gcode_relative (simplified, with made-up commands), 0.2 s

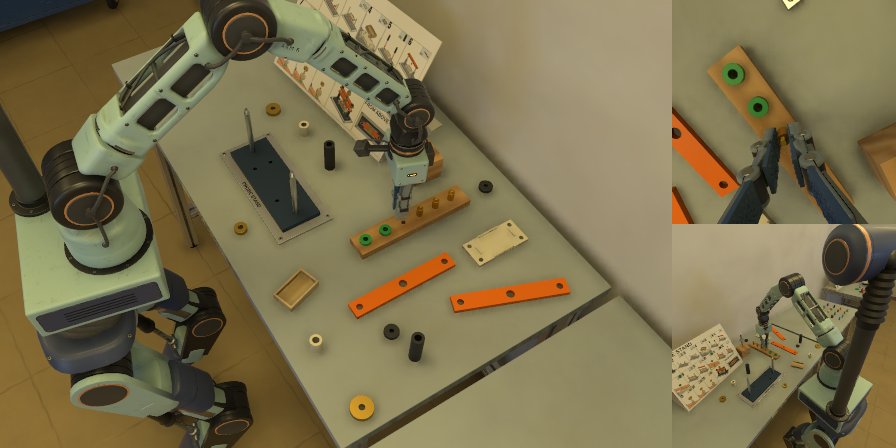R 575 -14 67, 0 0 -100, 16 99 0, 13. Base. Camera 181 -766 1168, 19 55 -81, 94 -34 -1

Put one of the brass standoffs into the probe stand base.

G91 G1 X-26.0 Y30.7 Z10.6 A0.0 B0.0 C0.0 S7.0
